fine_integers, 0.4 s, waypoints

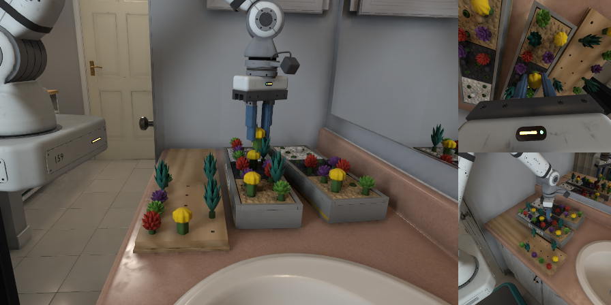R 580 32 151, -1 0 -100, -76 -65 0, 28. Base. Camera 577 -630 302, -8 96 -28, 100 9 2
58025,3212,15126,28472,-13226,-96,2761,0,0,0

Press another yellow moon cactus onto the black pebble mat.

71050,12337,14979,25530,-18307,-18,99,12,0,0
